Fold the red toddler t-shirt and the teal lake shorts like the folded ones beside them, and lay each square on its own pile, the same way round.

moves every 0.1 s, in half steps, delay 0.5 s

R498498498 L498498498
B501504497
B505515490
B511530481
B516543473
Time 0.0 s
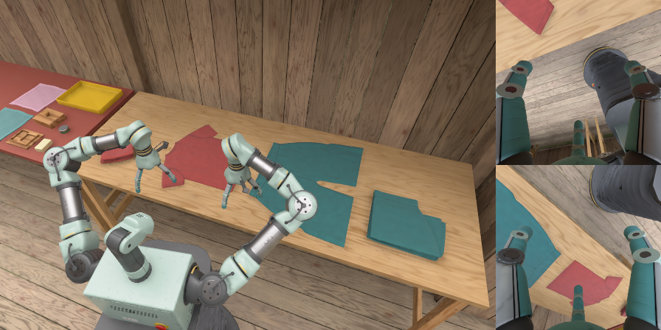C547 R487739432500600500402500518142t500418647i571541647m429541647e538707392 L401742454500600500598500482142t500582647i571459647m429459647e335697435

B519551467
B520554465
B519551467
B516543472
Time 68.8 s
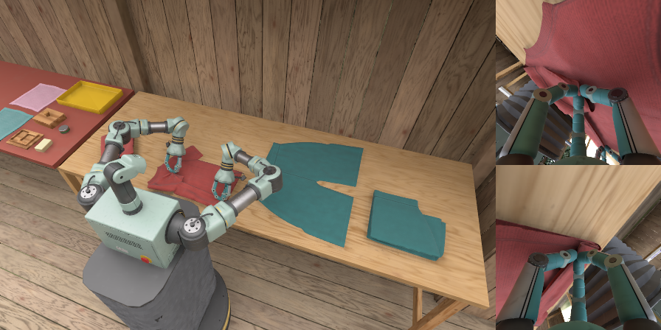C547 R462804472480582447471443423000t500489643i504504641m494504642e518743449 L398803517480582447529557577002t500510643i507496643m493496643e348739519

R500494500t500498500i505501502m497501501 L498494500t500510503i510493504m490493504
R500494498504500499500t500492502i512506504m490505504 L500494500504500499500t500511503i511493504m488492504
R500492500t500492502i513506504m489506504 L500492500m492495502
R500494500504500499500t500490502i512507503m489507503 L500492500504500499500i504498500
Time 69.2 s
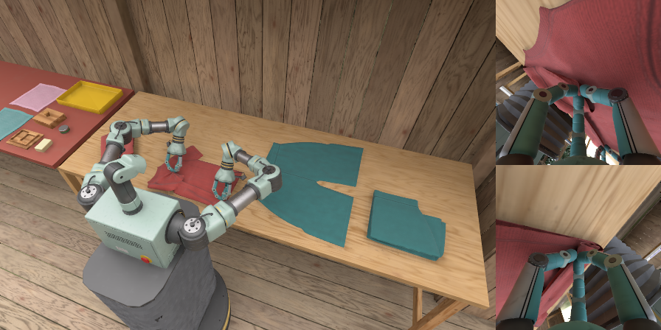C547 R462804473480582446471443423000t500489644i504504642m494504642e517743450 L398804519480582446529558577002t500510643i508496643m493496643e349739519

R500494500t500495501i506503502m494504502 Lt500503500i503498500m497499500
R500494500504500499500t500495500i505503500m495503500 L500494500504500499500
R500492500i502501500 L500492500
R499488504504500499500 L500488502504500499500
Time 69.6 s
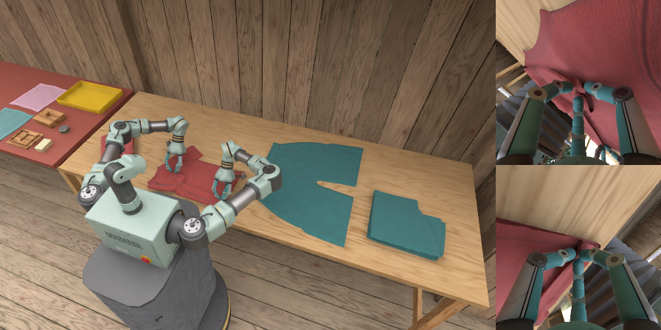C547 R463804474480583448470444422011t500485645i511506644m489506645e517742450 L399803520480583448530556577024t500520647i517490647m483490647e349738519

R501484508507500497500i501501500 L501482506507500497500
R504476515508500497500 L504476513511500495500
R507470521511500495500 L509470522513500494500
R510470528513500496500 L512468528515500494500
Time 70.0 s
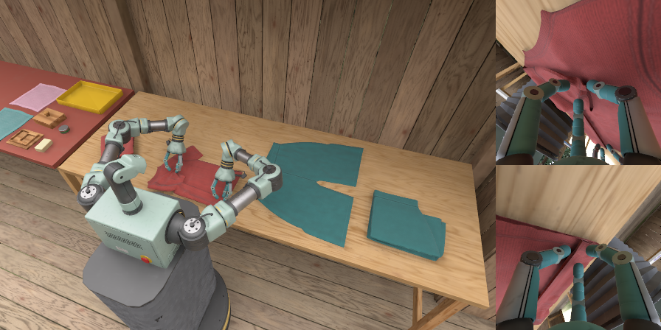C547 R463803474481584450470446421029t500477647i520511646m480512647e518741450 L399802520481584449530554579031t500524647i520488647m479488647e348738519

R514474532515500494500t500499500i501500500m499500500 L513472534515500494500t500501500i501500500m499499500
R515482538515500494500 L515480537517500494500
R516488543515500492500 L516488543517498494500
R517494547517500492500 L519494549519496493500
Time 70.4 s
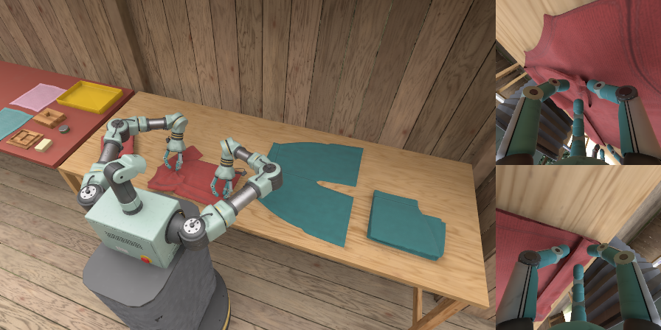C547 R463800477482587453469450419032t500476646i521512646m479512646e518739449 L399799522483587453531550581032t500524647i521488647m479488647e347735519

R521496553519500493500 L520496557521496493500
R522498560521500493500 L523498564523496493500
R525498564522500491500 L526498570523496493500
R525498564522500491500 L526500572523494491500
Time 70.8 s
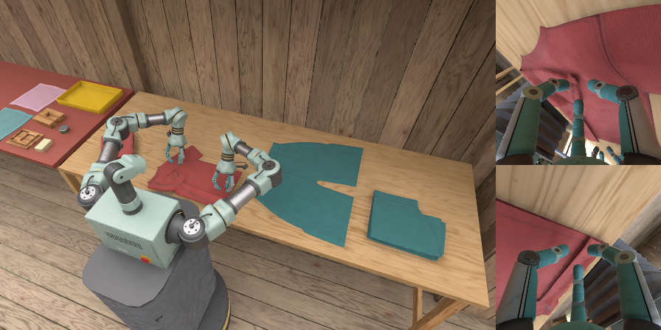C547 R466796483485591461467459415034t500475646i522512646m478512646e517735450 L402795529486592462533540586034t500525647i521488647m478488647e348731518

R525498564522500491500 L526500570523494491500
R522498558522500491500 L523500564523494493500
R521500553521500493500 L522500558521496493500
R517504547519500493500 L519504551519494495500
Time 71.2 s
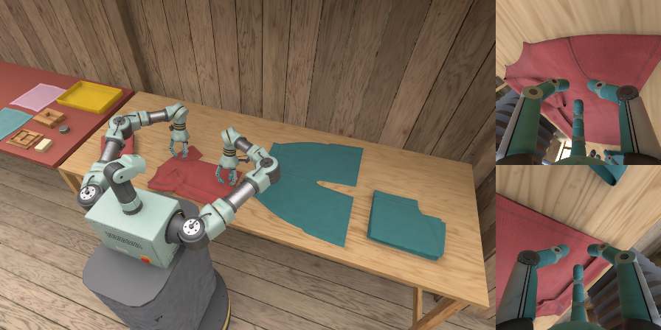C547 R470796494490596473466471411034t500475646i522512646m478512646e515732451 L406795541491596475532527591034t500525647i522488647m478487647e352730518

R516510543515500494500 L518512545515492496500
R513516536513500494500 L515520538510492497500
R512520530513500496500 L513526534508492497500
R509520523511500495500 L508524525507494497500
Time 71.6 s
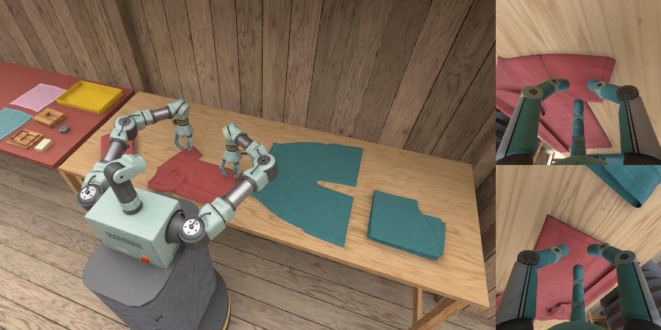C547 R475796507495599485465485408034t500475646i522512646m478512646e513731454 L412796555496599488529513595034t500525647i522488647m478487647e357731518

R506516517508500497500 L506518517507494497500
L501508508
R500500502 L500502502
hold
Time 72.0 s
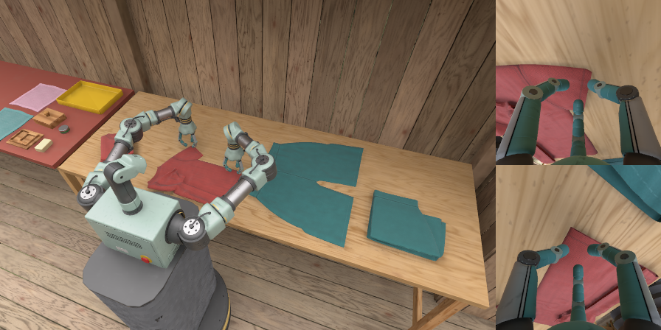C547 R478799515499600495464495407034t500475646i522512646m478512646e511732455 L415799564499600496525504597034t500525647i522488647m478487647e363734517

hold
hold
hold
hold
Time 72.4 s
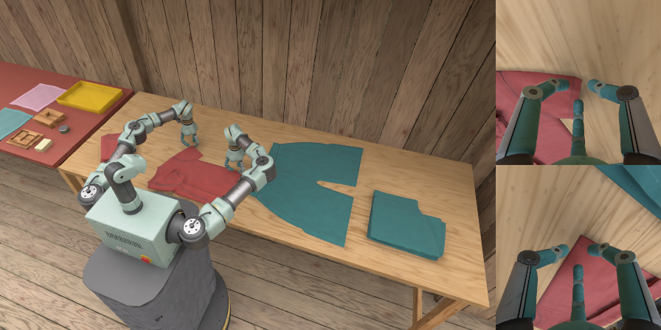C547 R479802518500600499464499407034t500475646i522512646m478512646e511735456 L416802567500600499522501598034t500525647i522488647m478487647e366737517

L497496493
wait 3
R498504498 L497502495
R498508498 L497508493
R496512497 L497512492
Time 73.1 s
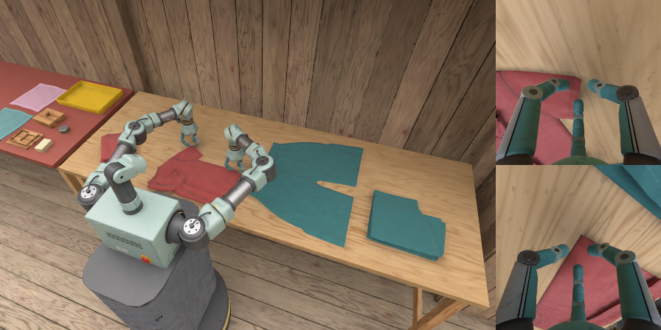C547 R479802518500600499464499407034t500475646i522512646m478512646e511735456 L416802567500600499522500598034t500525647i522488647m478487647e367737517

R496512497502498500500 L497510492
R497514495 L495510491
R497512495 L495510491
hold
L499502496
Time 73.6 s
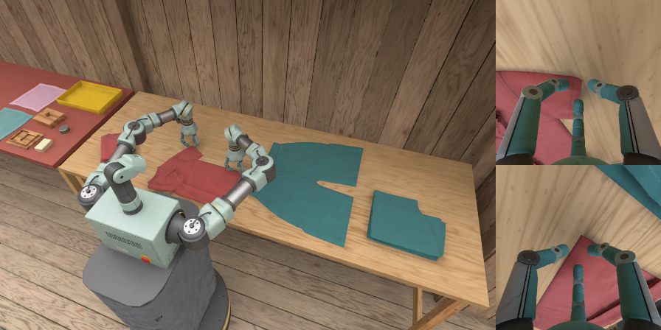C547 R479802518500600499464500407034t500475646i522512646m478512646e511735456 L416803567500600500522500598034t500525647i522488647m478487647e366738517

R498498498
hold
hold
R498498498 L499498496
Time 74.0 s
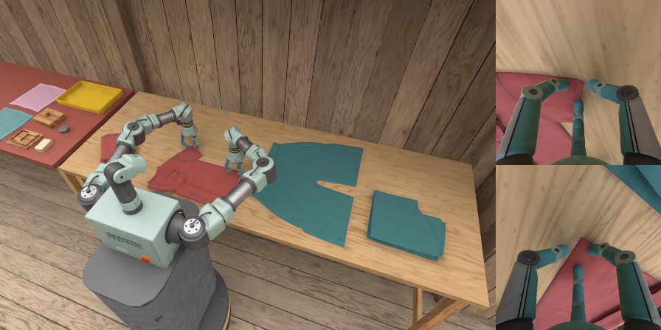C547 R479805518500600500465500406034t500475646i522512646m478512646e512737456 L416805566500600500522500598034t500525647i522488647m478487647e364739517

R498500498 L499500496
R498504498 L499504496
R498504498 L499504496
R498504498 L498506498
Ri500501501m500501501 Li500499500
L498504498
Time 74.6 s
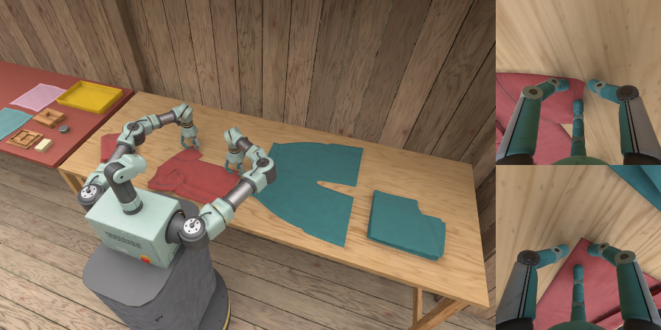C547 R479806518500600500465500406034t500475646i522512646m478512646e512738456 L416806566500600499522500598034t500525647i522488647m478487647e364739517

hold
Rt500502500i498500500m502499500 Lt500498499i497501499m502501499
Rt500507498i491496497m509495497 Lt500493498i492504497m508504497
Rt500503499i496499499m504498499 Lt500497499i497501499m503501499
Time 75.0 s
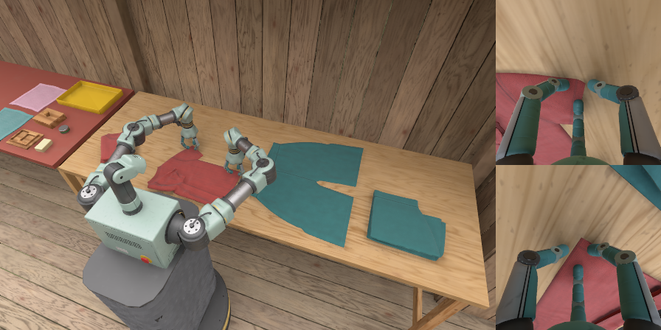C547 R479806518500600500465500406033t500475646i522512646m479512646e512738456 L416806566500600500522500598034t500525647i522488647m478488646e365740517

R500502498t500507497i490495496m510495496 Lt500494498i493504497m508504497
R500500498t500499501i501500501m500500501 Lt500502501i503499502m497499502
Rt500506498i494496497m507496497 L499502496t500494498i493504498m506504498
R498500498t500511496i488493494m513492493 Lt500488495i485509493m514509493
R498502498t500513495i486492493m514492492 Lt500483492i481511489m519511489
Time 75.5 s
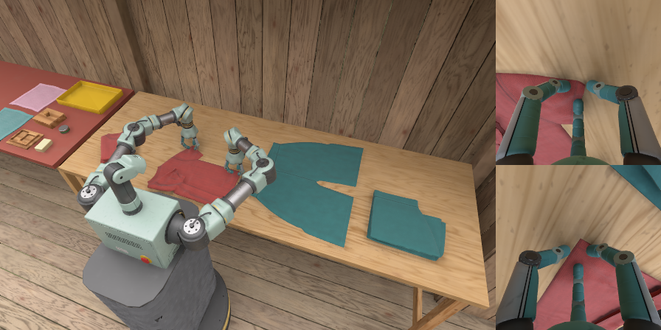C547 R479806518500600500465500406025t500479646i518510645m483510645e511738456 L416806566500600499522501598026t500521646i518490645m482489645e365740517

Rt500507497i491495496m509495495 L496502497t500490496i488507493m513508493
R500500498t500502500i497498500m503499500 Lt500497500i495503498m505502499
R500500498t500499501i500500501m500501501 L496500497t500500501i498501500m501500501
R500502498t500498502i502501502m499502502 L498502498t500501502i500500502m499498502
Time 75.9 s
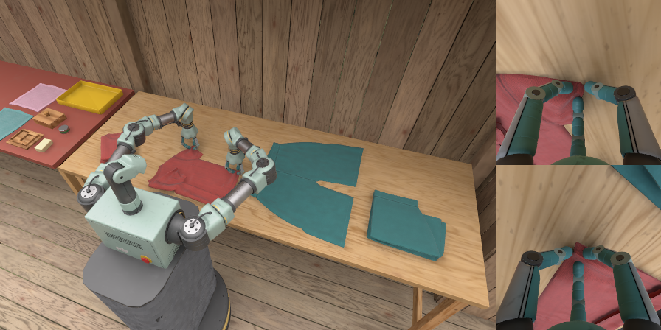C547 R479807518500600500465500406015t500482644i513508643m487507644e512738456 L416807566500600499522500598018t500518645i514492644m486491644e365740517

Ri503502502m498503502 L498504498t500502502i501499502m498498502
Rt500497502i503502503m497503503 Lt500502502i503499502m497497502
R498504500i504502503 Li503498502m497497503
Rm497503503
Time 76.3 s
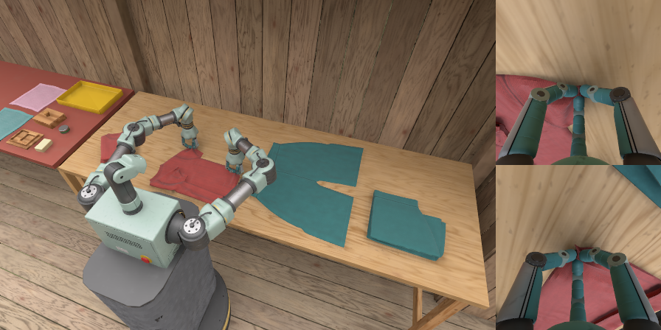C547 R479807518500600500465500406005t500488643i509505642m491503642e512738456 L416807566500600500522500598004t500511643i508495642m491496642e364740517

Ri504502502m497503502 Lt500503501i504498502
Rt500497501i505503502m495503502 Lt500504502i505497503m496497503
R498504498t500497502i505503503m495504503 Lt500504502
Ri505503504m494504504 L499504496t500504502
Rt500500501i501500501m499501501 Lt500501500i501500501m499499501
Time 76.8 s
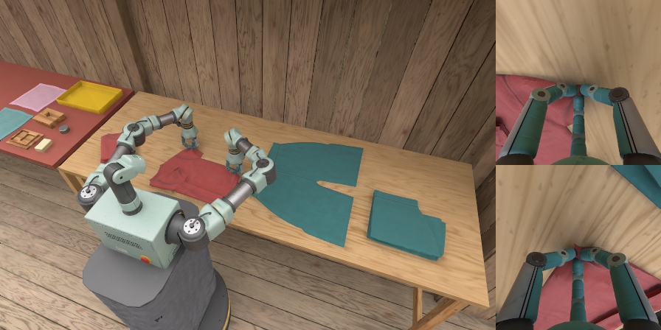C547 R479807518500600501465501406008t500486645i510506644m490505644e512738456 L416807566501600500522500598006t500512644i509495643m490495643e365740517

R500504498t500510495i489494494m511494494 Lt500493497i493504496m507504496
Rt500518490i480488486m521488486 Lt500487494i485509491m515508491
Ri482489488m519489487 L498504498t500487493i485509490m515508490
R498500498t500517490i477487483m523488483 Lt500482489i478513483m522512483
Rt500517489i476487481m524488481 Lt500481488i476514482m524513482
R498502498 Li476514481m524513481
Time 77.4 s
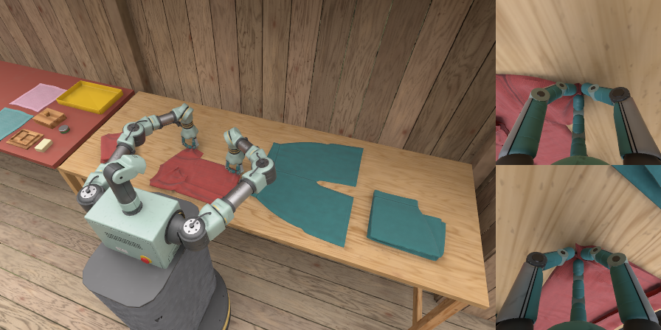C547 R479807518500600501465501406011t500485646i511506645m489506645e511738456 L416807566501600500522500598009t500514645i510494644m490495644e365740517

Ri476487482m524488482 Lt500481488
Rt500516490i477488482m523488482
Li477513482m524513482
Rt500518488i475487479m525487479 L497504495t500479486i475514479m526514479
Rt500519488i474486479m526487479 Li475515479
R498504498
L498504498
hold
R498502498
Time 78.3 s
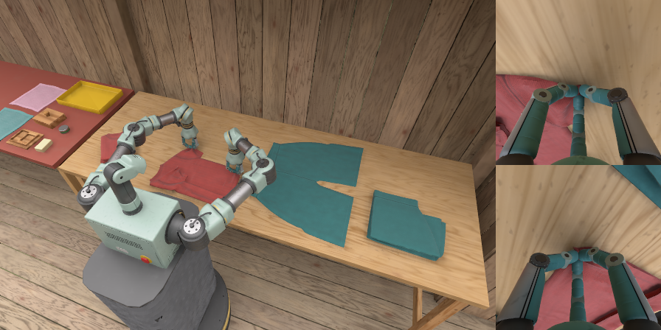C547 R479807518500600500465500406000t500492643i508503643m493502643e511738456 L416807566500600500522500598002t500510644i507496643m492496643e365740517

hold
hold
R499496496 L497494493
R497490493 L495486491500502502500
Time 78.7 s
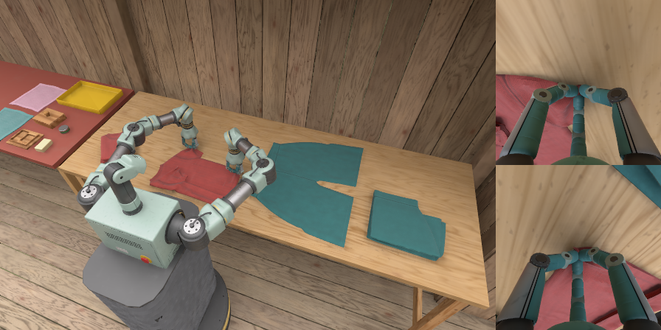C547 R479807518500600501465500406000t500492643i508504643m493503643e511738456 L416807566501600500522500598002t500510644i507496643m492496643e365740517

R497484492 L494478487i474515478
R497478492 L494472487
R497476490500502500500m526486478 L494470485
R495476491 L494470487500502500500
R497478492 L494470487
R497480493 L495474489
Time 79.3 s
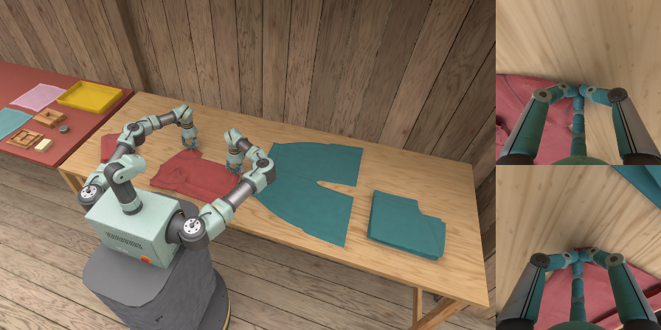C547 R479807518500600500465500406000t500492643i508504643m493503643e512738456 L416807565500600499522501597002t500510644i507496643m492496643e364740517

L495482491
R499492496
hold
hold
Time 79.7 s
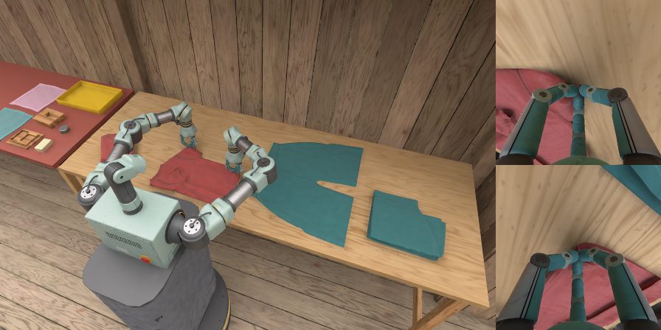C547 R478803516500600500464500407000t500492643i508504643m493503643e512736455 L415802564500600500523500597002t500510644i507496643m492496643e361736518

hold
hold
hold
R499496496 L497490492
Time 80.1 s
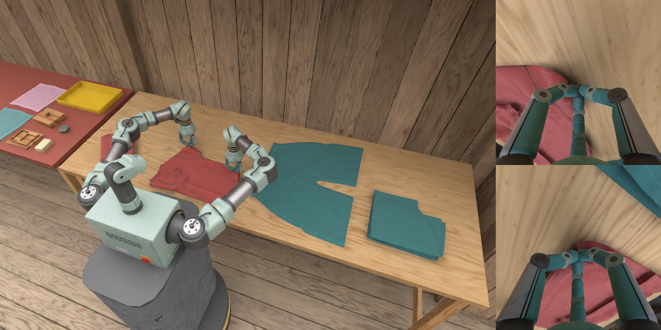C547 R478801516500600500464500407000t500492643i508504643m493503643e513734454 L414799562500600500524501597002t500510644i507496643m492496643e360734518

R497494493 L496484487502502500500
R495490491502500498500i474486478 L493474481
R495488489504500499500 L490470474502502498500
R496488487505500497500 L488464470
R494486485505500497500 L486460468502502498500
R492486483505500497500 L485460462
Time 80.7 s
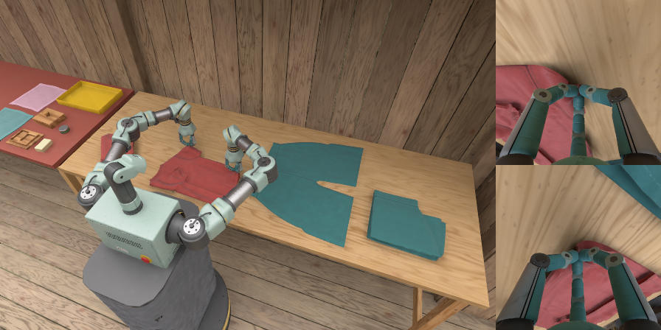C547 R478801516500600500464500407000t500492643i508504643m493503643e513734454 L414798562499600499524501597002t500510644i507496643m492496643e360734518

R494486483506500499500 L484458459502502498500
R495486481506500499500 L482460457502502498500
R493486481507500497500 L484460457504502499500
R493488479507500497500 L482464455
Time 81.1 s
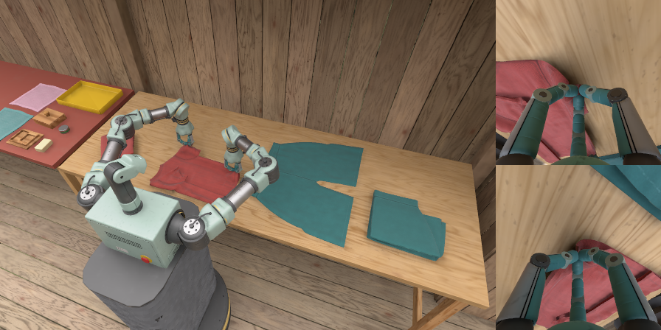C547 R477799514501600502464503407000t500492643i508504643m493503643e514733453 L413793558500600501525499597002t500510644i507496643m492496643e354730518

R493490479507500497500 L482466455502504498500
R491490478508500497500 L481470453502504498500
R491490478508500497500 L481470453504504499500
R491490477510500497500 L481470451504502499500
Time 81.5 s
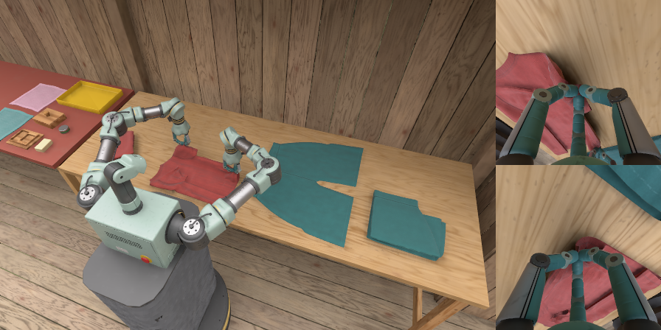C547 R476797511502600506464506407000t500492643i508504643m493503643e516732451 L410785551501600503526497596002t500510644i507496643m492496643e347725517

R491490477508500497500 L481472451504502499500
R491492477509500495500t500519487 L481474449504502499500
R491494477509500495500 L481480451504502499500
R491496477511500495500 L481486453504502499500
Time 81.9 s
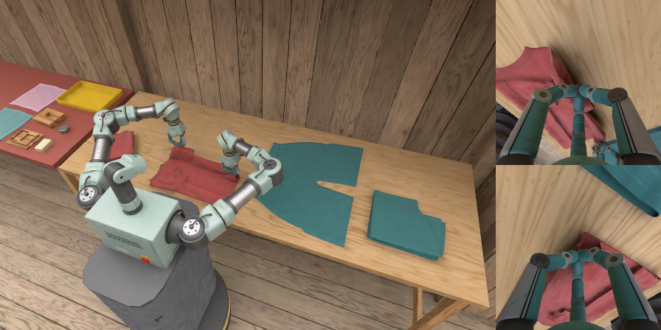C547 R475795508505599511465512407000t500492643i508504643m493503643e518731448 L407780543502600505528494596002t500510644i507496643m492496643e340721516

R491496478510500497500 L482492455504504499500
R493498479510500497500 L482502455504504499500
R493502479508500497500 L484510455504504499500
R493506479509500495500 L484518455
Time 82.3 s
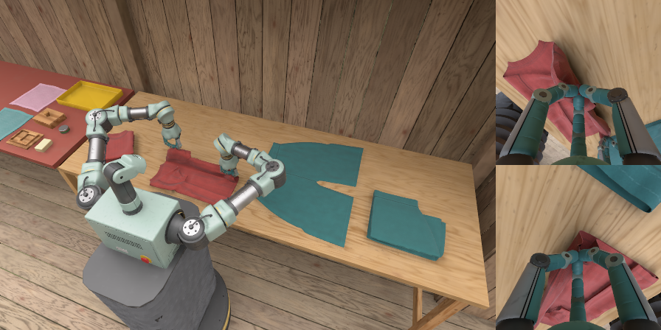C547 R474794504507598517465518408000t500492643i508504643m493502643e520731445 L404775534503600508529491595002t500510644i507496643m492496643e333718514

R493508481509500495500 L484522457502504498500
R493510481509500495500 L484528459504504499500
R493510479509500495500 L484530459
R493512479509500495500 L484532459504502501500
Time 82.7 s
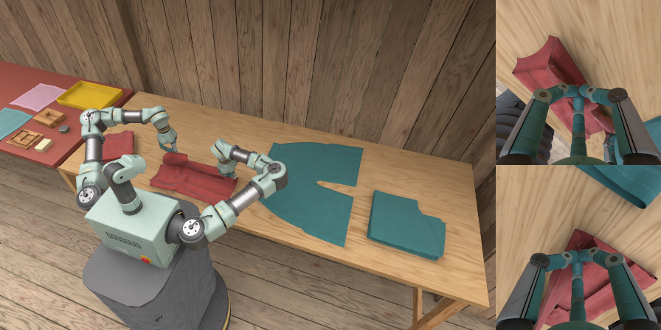C547 R473794500509597523465525410000t500492643i508503643m493502643e522731443 L400775526504599512531488594002t500510644i507496643m492496643e328717513

R495512481510500497500 L484532459504504499500
R494512483508500497500 L486532460
R494510483508500497500 L485530462
R492508483508498497500 L485530463
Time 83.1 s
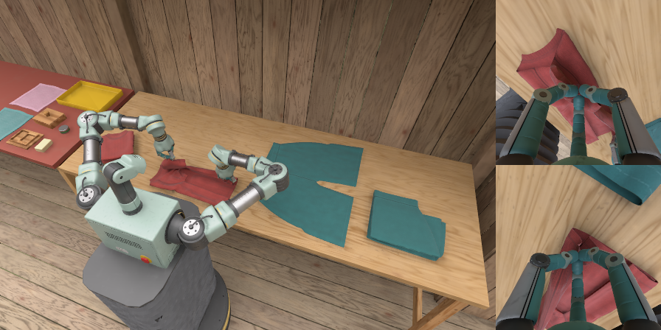C547 R471796497512595529466531411000t500492643i508503643m493502643e523732442 L398779518506599514533485593002t500510644i507496643m492496643e325720513

R494510483508500497500 L485530463
R494510483507500497500 L485530463
R494512483507500497500 L487530464
R494510483507500497500 L487530466
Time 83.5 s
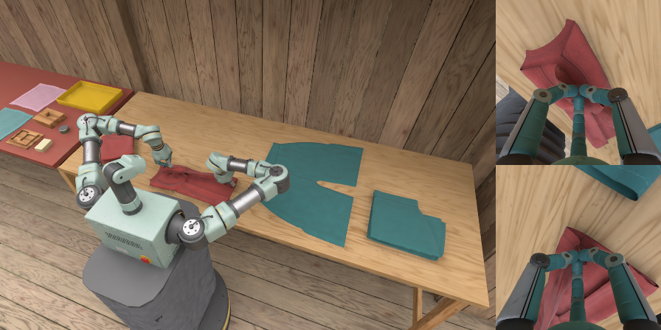C547 R471798494514593534467537413000t500492643i508503643m493502643e524733441 L395786511506598516535483592002t500510644i507496643m492496643e322723513

R496510485506500499500 L488530468
R496508487504500499500 L490526472
R497508490504500499500 L492522475
R495506491504500499500 L493518479502500500500
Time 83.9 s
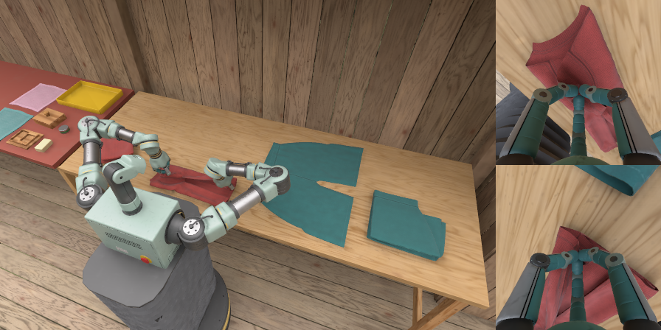C547 R470801491515591539468541415000t500492643i508503643m493502643e524735441 L393792505506598516535483592002t500510644i507496643m492496643e322727514

R497504492504500499500 L494514485
R499502494 L495508489
hold
L498498498
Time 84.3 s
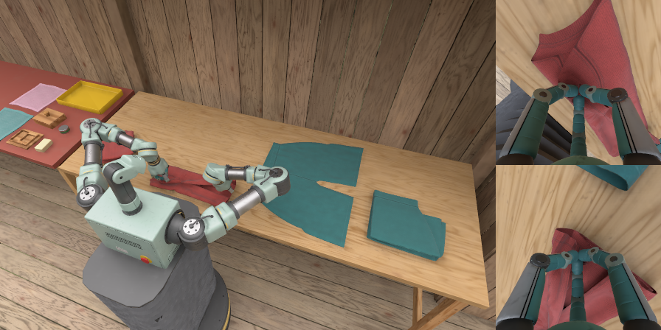C547 R469803489516589542468545416000t500492643i508503643m493502643e524736441 L391797499506599516535483592002t500510644i507496643m492496643e322731514

hold
hold
hold
hold
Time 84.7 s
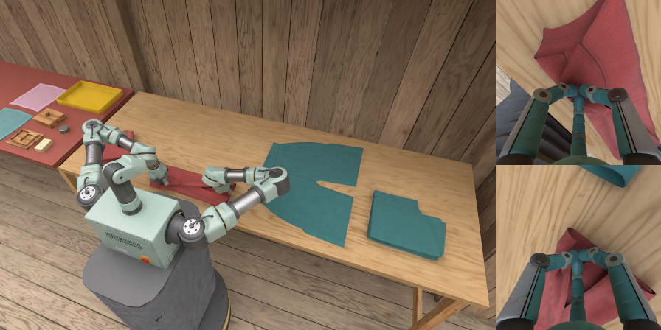C547 R469804488517588544469547417000t500492643i508503643m493502643e524737441 L390800497506598517535482592002t500510644i507496643m492496643e323733515

L500498500
hold
L500498500
hold
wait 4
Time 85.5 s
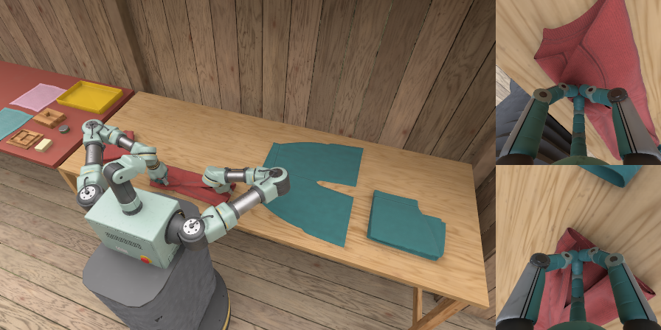C547 R469804488517588544469547417000t500492643i508503643m493502643e524737441 L390800497506598517535482592002t500510644i507496643m492496643e323733515

R498492498498500500500 L500488502
R500486500 L501480504
R500478500496500501500 L505468511498500500500
R502472502493500503500 L506460513496500501500
R501468504493500503500 L509452522
R503466505492500503500 L510448526498502502500
R503468507492500503500 L512448530498502502500
R503468508492500503500 L514448532496500501500
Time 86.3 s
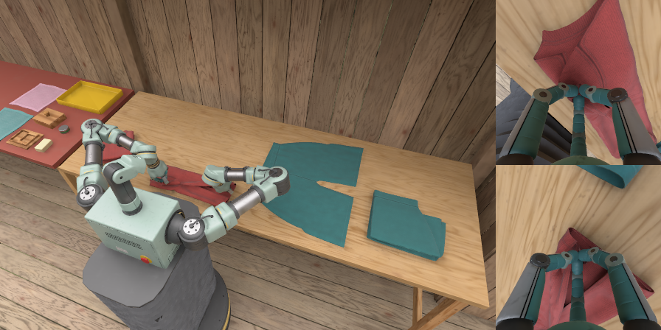C547 R469803488517589543469546417000t500492643i508503643m493502643e524737441 L390798498506598517535482592002t500510644i507496643m492496643e322732515

R505470511491500505500 L515448537
R506470513489500505500 L517446539496500501500
R507470519489500505500 L518444545
R508470525489500505500 L519444547496500501500
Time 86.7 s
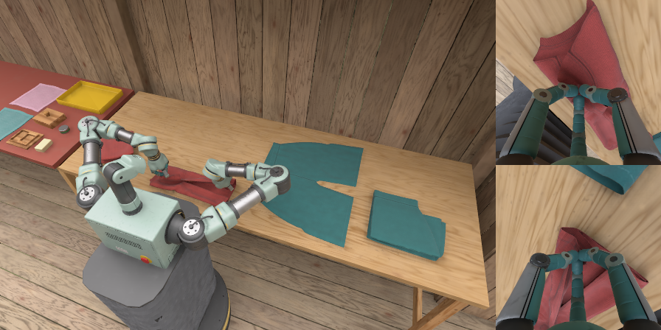C547 R469797489515591538468541415000t500492643i508503643m493502643e524734440 L392790502505599514535485592002t500510644i507496643m492496643e322727514

R512474532489500505500 L519448551
R513478534489500505500 L521454553498500502500
R513482534489500505500 L520466555498500502500
R513488534489500505500 L520478555498500502500
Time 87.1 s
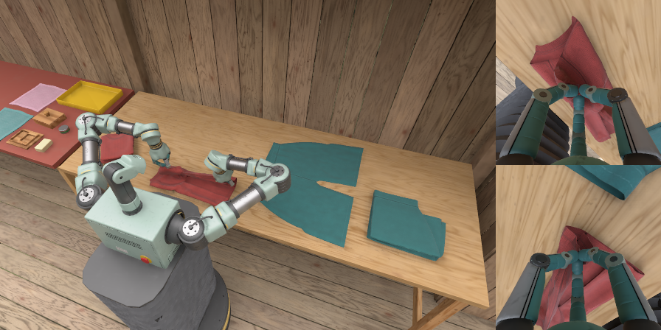C547 R470792491513594532467535412000t500492643i508503643m493502643e524730439 L394781509504599511536488593002t500510644i507496643m492496643e322722513

R513496534490500503500 L522492556496500501500
R513502536492500503500 L522500556
R515506537492500503500 L522506556498500502500
R515510537491500505500 L521510553498500502500
